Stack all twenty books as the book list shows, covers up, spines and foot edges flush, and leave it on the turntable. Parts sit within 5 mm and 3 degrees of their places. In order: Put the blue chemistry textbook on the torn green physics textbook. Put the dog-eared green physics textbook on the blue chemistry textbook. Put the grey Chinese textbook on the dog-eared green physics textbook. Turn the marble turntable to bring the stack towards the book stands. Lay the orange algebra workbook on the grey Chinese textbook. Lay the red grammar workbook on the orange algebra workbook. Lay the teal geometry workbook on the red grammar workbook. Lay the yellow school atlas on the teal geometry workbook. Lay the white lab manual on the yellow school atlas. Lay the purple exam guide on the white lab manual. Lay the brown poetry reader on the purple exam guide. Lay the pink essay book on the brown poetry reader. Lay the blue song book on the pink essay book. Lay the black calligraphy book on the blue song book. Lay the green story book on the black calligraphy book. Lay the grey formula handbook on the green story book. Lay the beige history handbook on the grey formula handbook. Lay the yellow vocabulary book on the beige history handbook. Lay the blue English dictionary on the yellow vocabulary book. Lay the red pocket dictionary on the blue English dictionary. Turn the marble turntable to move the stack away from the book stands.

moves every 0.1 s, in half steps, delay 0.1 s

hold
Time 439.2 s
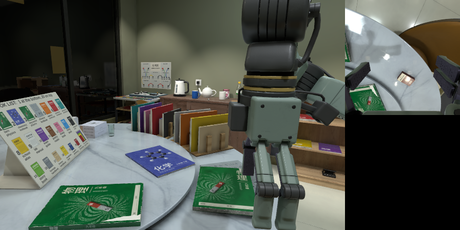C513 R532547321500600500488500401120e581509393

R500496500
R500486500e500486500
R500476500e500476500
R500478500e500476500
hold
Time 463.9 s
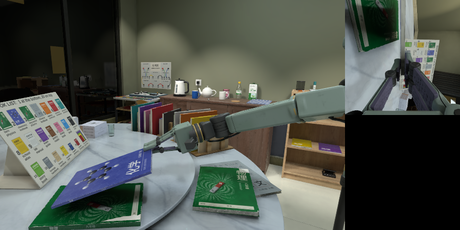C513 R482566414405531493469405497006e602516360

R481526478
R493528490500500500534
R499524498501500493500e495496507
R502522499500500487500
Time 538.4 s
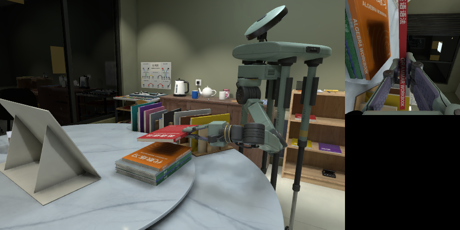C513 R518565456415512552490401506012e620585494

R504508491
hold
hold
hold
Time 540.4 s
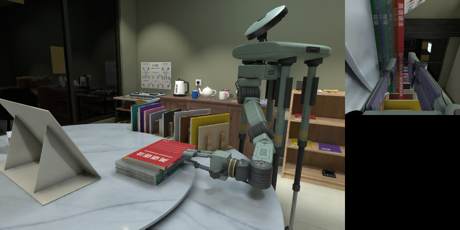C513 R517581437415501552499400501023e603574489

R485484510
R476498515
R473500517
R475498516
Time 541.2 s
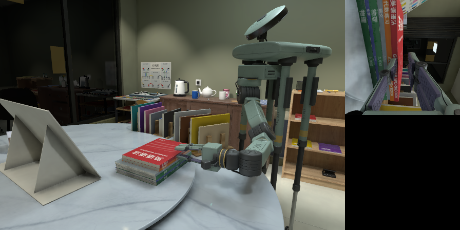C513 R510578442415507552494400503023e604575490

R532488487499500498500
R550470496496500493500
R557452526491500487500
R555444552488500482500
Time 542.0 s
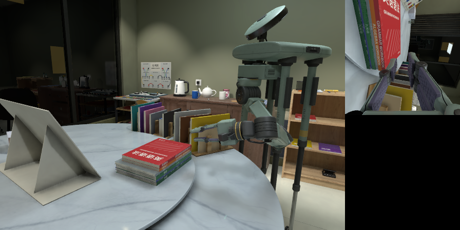C513 R527563452417526550478403513023e624578491

hold
hold
R483494536494500489505
R465488574487500480500
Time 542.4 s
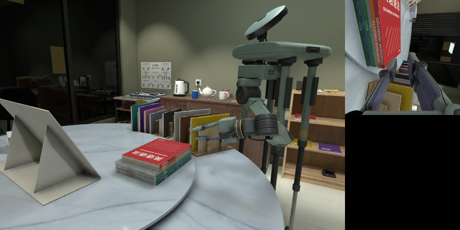C513 R526563454419529550475404515023e626578491

R453486603483500473500
R453490603482500471500
R453492603482500471500e493474488
R453490603483500473500
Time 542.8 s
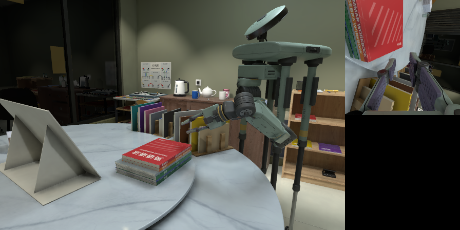C513 R517561473425548546459412525028e628576491

R452490605483500473500
R451490604483500473500
R451490604484500475500
R450490606486500474500
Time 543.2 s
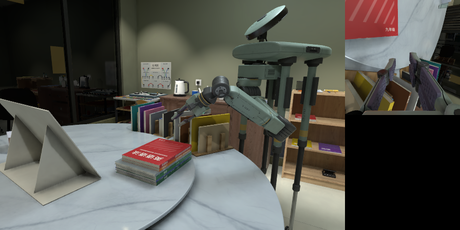C513 R507559494437567539443426535028e623567486

R453490603487500475500
R451488604485500476500
R450490602485500476500e408428497
R450490604485500476500
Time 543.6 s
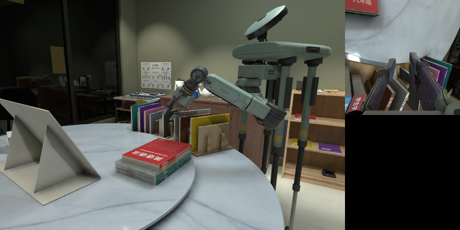C513 R497557515450581531431441542028e609551483

R451490604486500478500
R452490605486500478500
R452490601489500479500
R450488602489500479500
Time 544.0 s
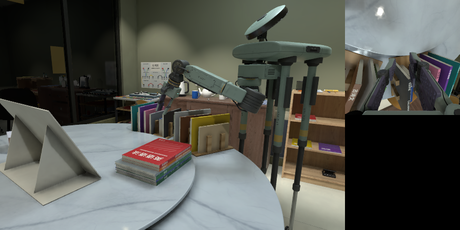C513 R487555537464591522422458547028e587535486

R450488604488500482500
R450488606488500482500
R450490606488500482500e391456588
R451490604489500483500e399466595
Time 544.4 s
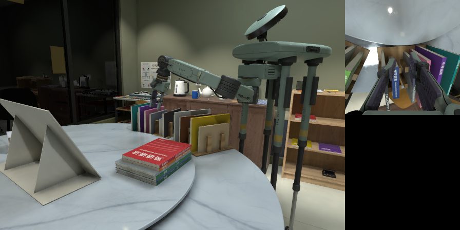C513 R477553558478597514417474549028e564522498

R451488604490500485500
R451488604490500485500
R451490604491500487500
R452490605491500487500
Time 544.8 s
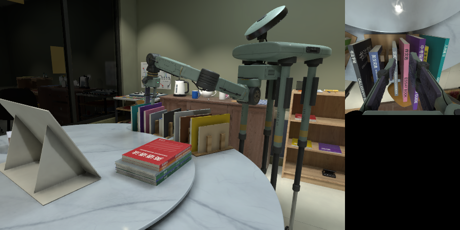C513 R467550579490599506415488551028e544515520

R453488603492500489500
R456490599493500492500
R461492584495500496500
R471496564496500497500
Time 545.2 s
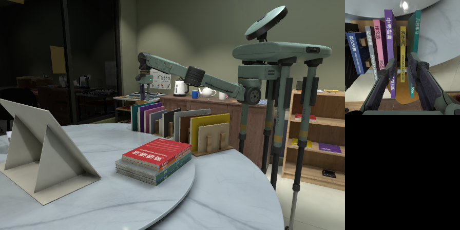C513 R457548600499600501414498551028e531512548

R483498536
hold
hold
hold
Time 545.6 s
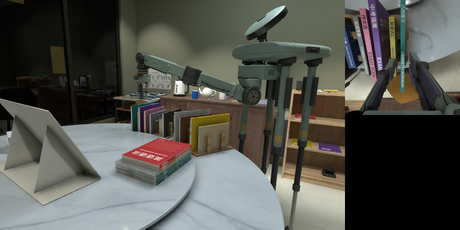C513 R454548607500600500414500551028e528512562

R497522499
R496542497
R496552497
R499544498
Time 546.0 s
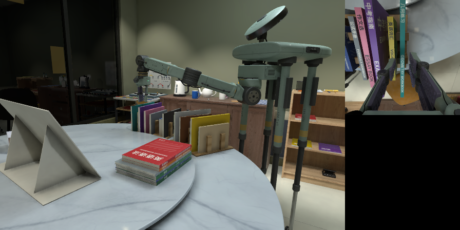C513 R454553606499600500414500551028e528513560

R501536502
R500528500
R500518500502500499500
hold
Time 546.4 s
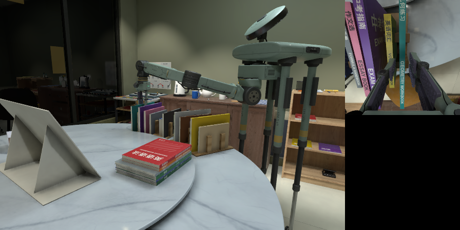C513 R454560606500600500414499551028e527518557

hold
R500500500500500500472
hold
R500500500
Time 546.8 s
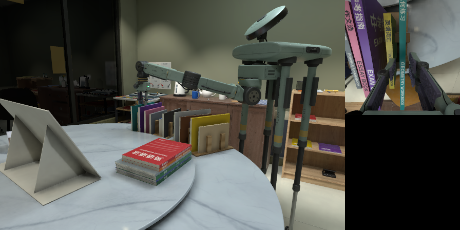C513 R454560606500600501414499551025e527518557

hold
hold
hold
hold
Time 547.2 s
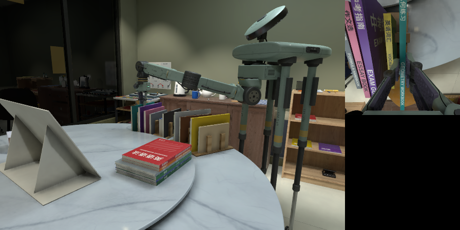C513 R454560606500600501414499551010e527518557

hold
R500492500
R500460500
R500422500
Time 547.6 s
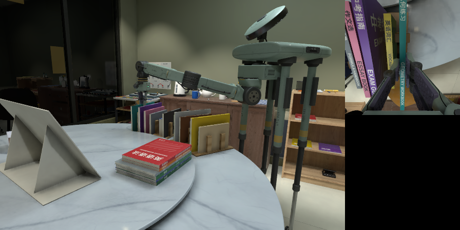C513 R454560606500600501414500551010e527518557

R500392500
R501380497
R510386481505500509500
R518394458509500518500
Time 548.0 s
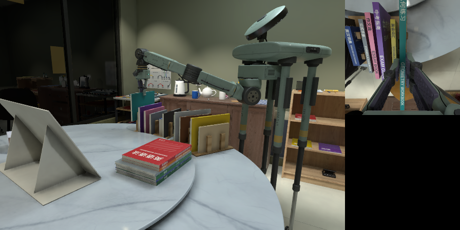C513 R454538606500600501414499551010e529509565

R525418428512500523500
R528438412516500525500e546486357
R529456398517500527500e558502346
R530466391519500526500
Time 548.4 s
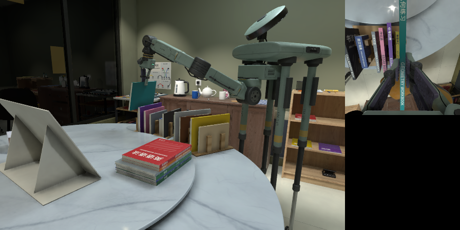C513 R459523592482598510416479550010e537501544

R528476387518500525500
R526484388518500525500
R526494388516500525500
R527504386516500525500
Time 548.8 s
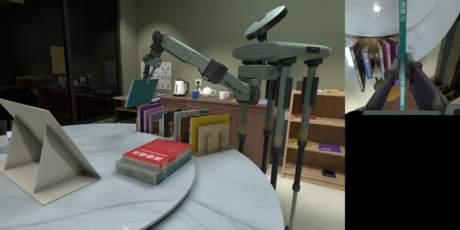C513 R465518569464590522422457546010e552505516

R530516386515502524500
R529526389515502524500e582584417
R529534394515500524500e580594430
R529542398514500522500
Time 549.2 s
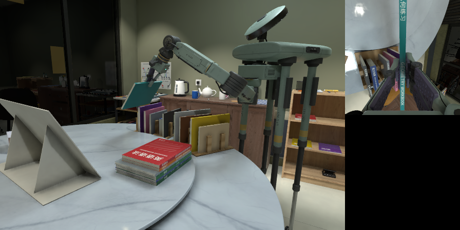C513 R471522546448580532432439541010e570519496

R532546399514500522500
R534546398514500522500
R537546400514500522500
R539546399513500520500
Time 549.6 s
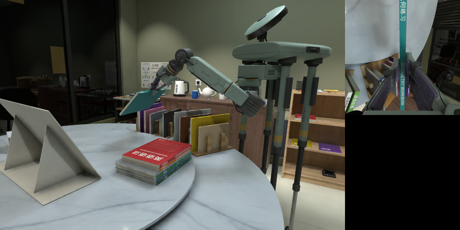C513 R477532525437567539443426535010e587539486

R543546402513500520500
R544544401514500522500
R547546402514500522500
R549544405513500520500
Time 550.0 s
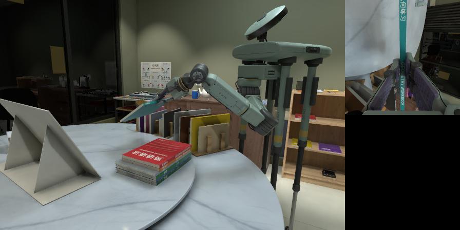C513 R486541504428552545455415527010e602559485

R552544406513500520500e546584525
R554544407514500522500
R555544409514500522500
R557542408513498520500
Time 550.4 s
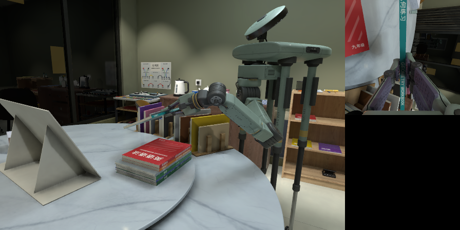C513 R497551485421537549469407519010e612576489

R557540412513498520500
R559542411513500520500
R561542410511500521500
R558542414511500521500
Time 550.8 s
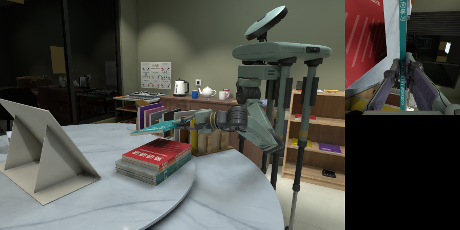C513 R509560466417520552482402510010e617585494

R551534430511498517500
R539526445509498513500
R521512471
R506504490502500504500
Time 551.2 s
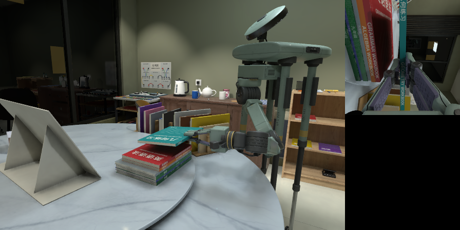C513 R520567452415507552493400503010e617586495

hold
hold
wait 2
R500496500
R500496500502500504500
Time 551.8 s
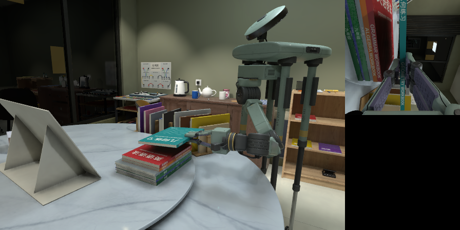C513 R519567452415507552493400503010e617586495

hold
hold
hold
R486514483502500504500
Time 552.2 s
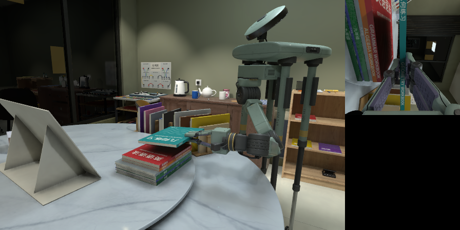C513 R519567452415506552494400503010e617587495

R471530463504502507500
R459542449505502509500
R460544451504500507500
R472540465
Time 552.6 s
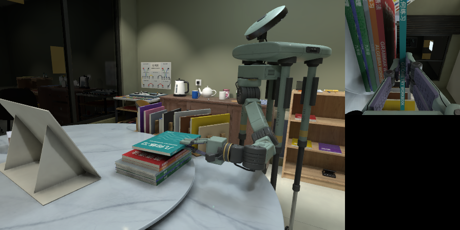C513 R513574443416501554499400500010e605579491

R485536481500498500511
R494522494
R497508499
hold
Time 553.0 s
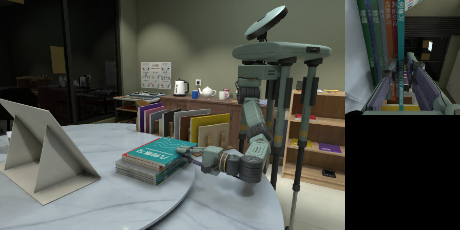C513 R511579441415501553499400501021e601576490

R504502495
R529502482
R549498469
R541486475494498494500
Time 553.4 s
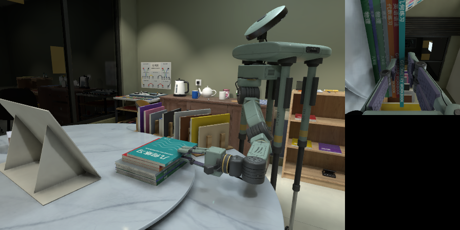C513 R514579439415501553499400500021e601575490

R513476495491498487500
R490482510493500488500
R479494516
R473502517
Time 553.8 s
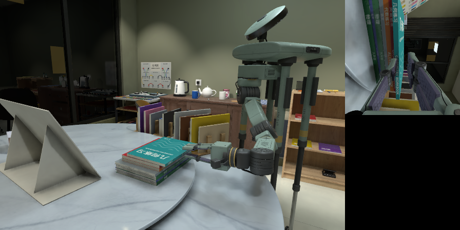C513 R516576438415509552493400505021e605573488

R473502517
R476498515
R480500513
R488500507
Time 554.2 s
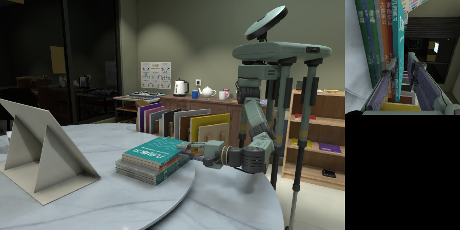C513 R511576441415509552492400505021e604575489

R498500501
R521492493499500498500
R544480490498500496500
R556460511493500490500
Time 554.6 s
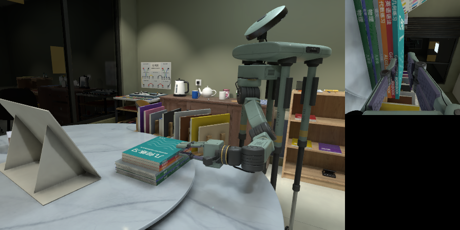C513 R513575441415510552492400505021e605575489

R555444543489500483500
R554438562487500480500
R548444560487500480500
R532466538
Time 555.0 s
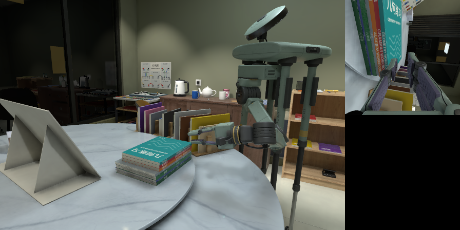C513 R524564449417523550480403513021e619578490

R513486516497502495500
hold
hold
R512492527491506491509
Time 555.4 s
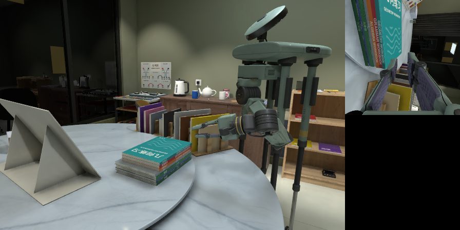C513 R527561453418528550476404515021e624578491

R527486554481510481500
R536482571473512476500
R537486573472514474500
R535488574474514473500e526480497
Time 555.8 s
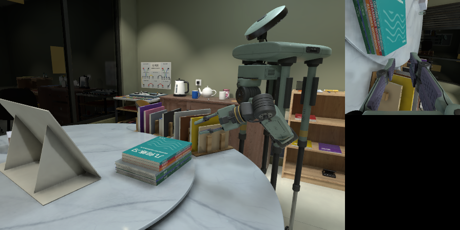C513 R532558463426545550466411530030e629576491

R533490573474514473500e520474494
R531488574472514474500
R530488572472516474500e530444488
R529486571472516474500e543418486
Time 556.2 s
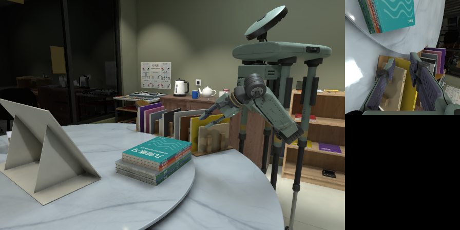C513 R539556478440567545454426549030e635571490

R527486572471514472500e545400487
R525488568474514473500e528408489
R525486568474514473500e516404491
R523486565474514473500e511400494
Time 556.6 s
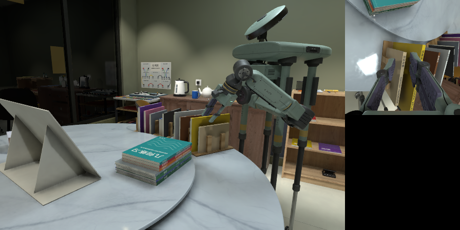C513 R544554493459584535448447567030e643553488

R522486566472514474500e504384500
R520486562472514474500e500386504
R519486560472514474500e483390507
R514486556474514473500e477386512
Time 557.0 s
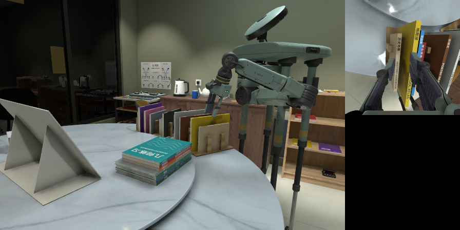C513 R549551506479596519447472580030e644531487

R511488551475512475500e471390518
R507490539479510477500e465414515
R504492528483510484500
R500496513491506491500
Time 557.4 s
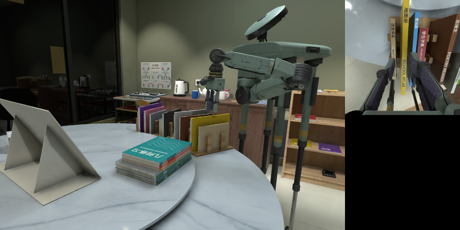C513 R551548516498600502452497588030e637508491

hold
R500498500
hold
R500502500
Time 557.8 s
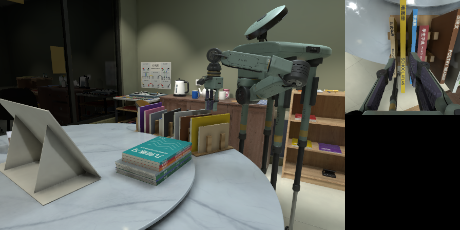C513 R551548517499600500453499588030e635507491

R498520501
R496538502499498498500
R498544501
R498542501
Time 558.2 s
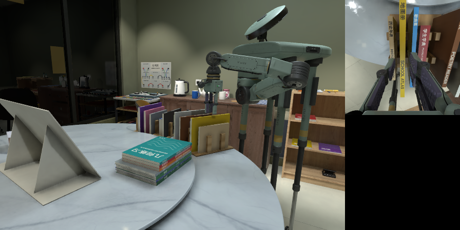C513 R550553517500600500452500588030e635508490

R500534500
R500528500
R500516500
hold
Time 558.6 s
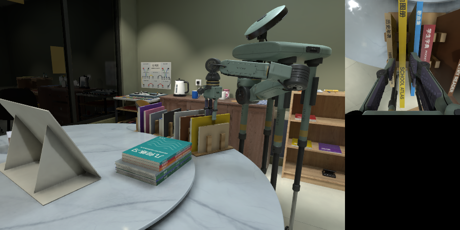C513 R550560517500600500452500588030e635511489

hold
R500500500500500500470
hold
hold
hold
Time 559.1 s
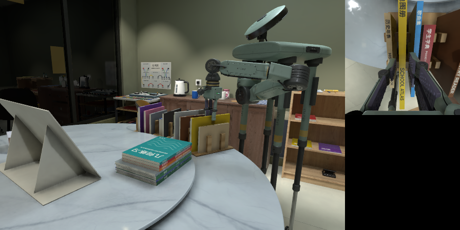C513 R550560517500600500452500588022e635511489

hold
hold
hold
hold
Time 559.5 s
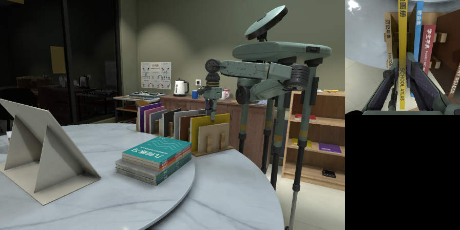C513 R550560517500600500452500588012e635511489

R500494500
R500464500
R500426500
R500400500
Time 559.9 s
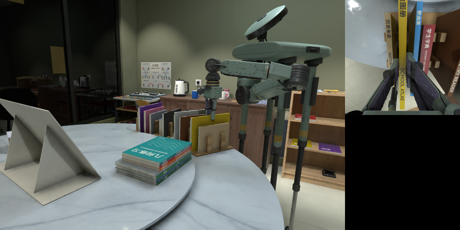C513 R550558517500600500452500588012e635510489

R498390496501500502500
R494400476508498507500
R489420454515494515500
R485440435523490522500
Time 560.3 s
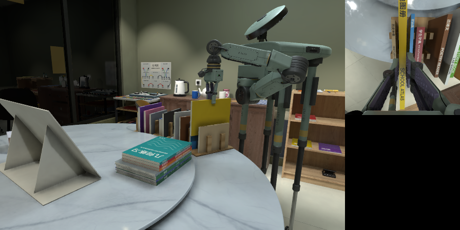C513 R550537515498600502452497587012e634503492

R483448430525490525500
R483450427526490527500
R482454428526490527500
R483470430525488525500
